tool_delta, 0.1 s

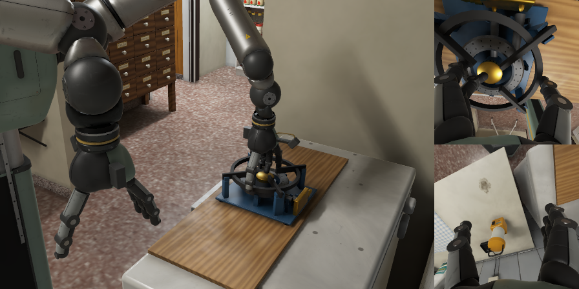R -162 424 558, 0 100 0, 74 0 67, 126, tips 0 -75 145, 23 74 147, 0 74 147, -23 74 147. L 130 594 1026, 2 100 2, -50 3 -87, 92, tips 0 68 145, 23 -71 146, 0 -42 148, -23 -69 146. Base. Camera 1542, 1 44 90, 100 -2 0

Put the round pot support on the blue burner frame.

R500500500500500500500 L500501501501500500499t500500500i500499501m500500500r500499501 B500500500
